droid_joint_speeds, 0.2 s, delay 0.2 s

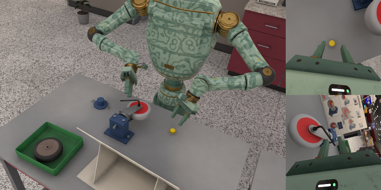R joints 51 45 -83 126 8 -68 -158, 473 -87 170, 84 36 -41, 48 -12 87, 30. L joints 56 53 -81 119 59 -67 -122, 437 169 82, 42 -28 -87, -54 -84 1, 50. Torso joints 415. Base. Camera 1335 371 966, -71 -31 -64, -44 89 6

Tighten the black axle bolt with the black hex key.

[0.13, -0.25, 0.21, -0.08, 0.93, -0.69, 0.36, 0.75, 0.00, 0.00, 0.00, 0.00, 0.00, 0.00, 0.00, 0.54, 0.001, 0.000, 0.000, 0.00]
